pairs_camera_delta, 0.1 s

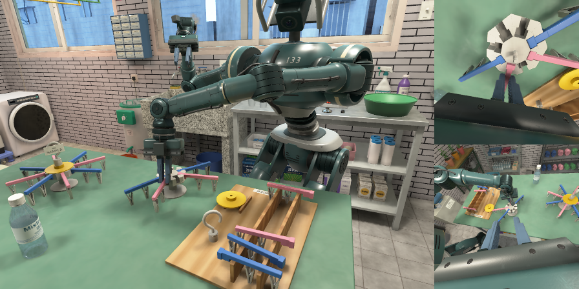R -131 -307 978, -2 86 -50, -100 2 6, 30. L -157 103 794, 0 99 11, 99 2 -16, 9. Base. Camera 462, -4 -93 -37

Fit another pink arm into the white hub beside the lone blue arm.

R: position x=+0 y=+0 z=+0 | L: position x=+0 y=+5 z=+2 grip=-9 | base forward=+0 left=+0 turn_left=+0.0
